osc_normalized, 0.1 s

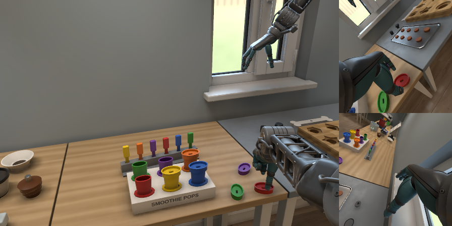R 355 -379 293, 0 0 -100, 91 42 0, 96, tips 15 -12 123, 21 106 124, 4 106 125, -13 107 122. L 252 87 49, 1 0 -100, -29 96 0, 38, tips 15 -11 124, 15 -83 125, 6 -44 74, -10 -40 66. Base. Camera 235 801 568, 40 -83 -40, -91 -42 -4

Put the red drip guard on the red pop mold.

[0.000, 0.000, 0.000, 0.000, 0.000, 0.000, -1.00, 0.000, 0.000, 0.000, 0.000, 0.000, 0.000, 0.000, 0.000, 0.000, 0.000, 0.000, 0.000, 0.000, 0.000, -0.008, 0.000, 0.000, 0.000, 0.22, 0.000, 0.000, 0.000, 0.000, 0.000, 0.000, 0.000, 0.000, 0.000, 0.000, 0.000, 0.000, 0.000, 0.000, 0.000]
